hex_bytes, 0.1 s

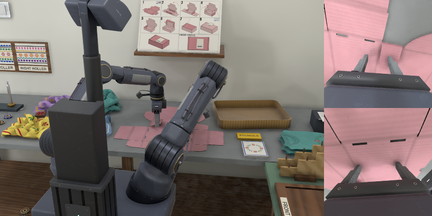R 71 783 1549, -37 93 5, -14 0 -99, 100. L -29 765 1630, 0 100 0, 4 0 100, 56. Base. Camera 801, 0 39 92, 100 1 0

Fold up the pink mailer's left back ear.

8008008008008008001747EB8008208008008007D9800800800
